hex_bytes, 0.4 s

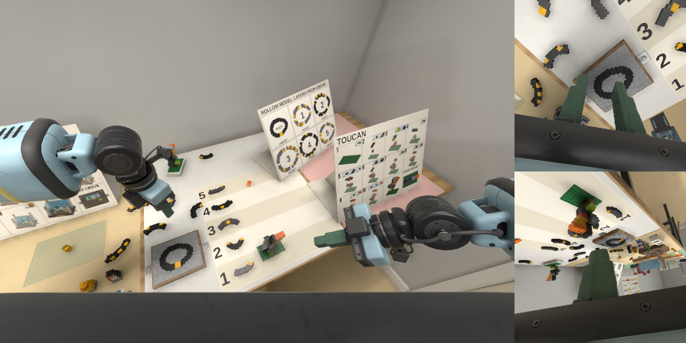R 148 426 162, -74 67 8, -11 0 -99, 0. L -252 430 251, 0 100 0, 87 0 -49, 30. Base. Head 0 48. Camera 593, 0 74 67, 100 0 0

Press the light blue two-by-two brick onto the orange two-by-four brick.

800800800800800800FEC800800800800800800BA993F6DB9D5800800
